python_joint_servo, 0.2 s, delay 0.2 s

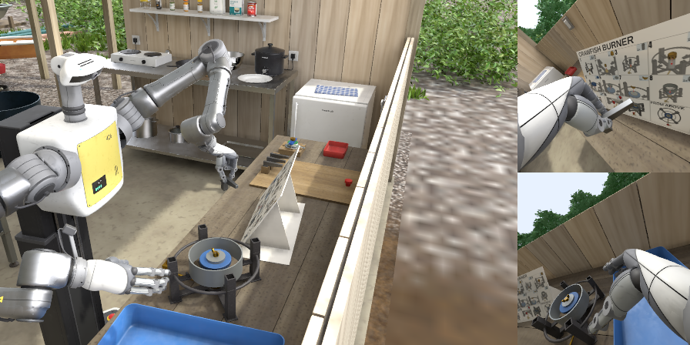R joints -36 75 26 121 -60 30 -156, 437 -356 251, 20 84 -50, 97 -24 0, 104, tips 9 -10 133, 25 113 135, 7 113 135, -11 113 131. L joints 116 60 -107 129 -101 87 -42, 477 204 220, 2 -2 -100, -66 -75 0, 0, tips 17 -40 134, 17 -61 136, 7 -49 68, -11 -47 60. Torso joints 732. Base. Camera 875 -1103 933, -19 87 -45, 97 23 3
right.servo_j([-0.624, 1.306, 0.454, 2.120, -1.054, 0.518, -2.726])
right.gripper.move(0.104)
right.move_thumb(0.009, -0.010, 0.133)
right.move_index(0.025, 0.113, 0.135)
right.move_middle(0.007, 0.113, 0.135)
right.move_ring(-0.011, 0.113, 0.131)
left.servo_j([2.024, 1.045, -1.876, 2.243, -1.761, 1.518, -0.734])
left.gripper.move(0.000)
left.move_thumb(0.017, -0.040, 0.134)
left.move_index(0.017, -0.061, 0.136)
left.move_middle(0.007, -0.049, 0.068)
left.move_ring(-0.011, -0.047, 0.060)
torso.move(0.732)
base.move(0.000, 0.000, 0.000)

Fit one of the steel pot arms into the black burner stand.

right.servo_j([-0.626, 1.307, 0.458, 2.122, -1.054, 0.518, -2.724])
right.gripper.move(0.103)
right.move_thumb(0.008, -0.010, 0.132)
right.move_index(0.025, 0.112, 0.135)
left.servo_j([2.059, 0.796, -1.779, 2.146, -1.663, 1.528, -0.676])
left.move_thumb(0.021, -0.075, 0.117)
left.move_index(0.025, -0.026, 0.117)
left.move_middle(0.007, -0.048, 0.068)
torso.move(0.731)
